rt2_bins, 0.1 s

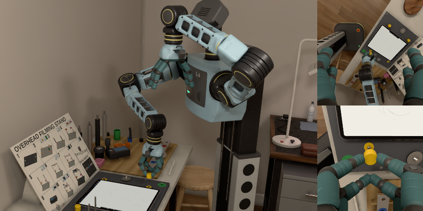R 305 19 77, 6 -1 -100, 84 -55 6, 13, tips 18 -14 129, 19 16 130, -19 5 126, -19 -4 126. L 312 236 512, 0 0 -100, 100 0 0, 112, tips 19 66 131, 19 -66 131, -19 -66 131, -19 66 131. Base. Camera 753 1418 820, -31 -91 -29, -95 31 4

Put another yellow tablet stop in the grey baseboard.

0 128 128 124 128 128 128 255 128 128 128 128 128 128 128 128 128 128 128 128 128 128 128 128 128 128 0 128 128 128 128 128 128 128 128 128 128 128 128 128 128 128
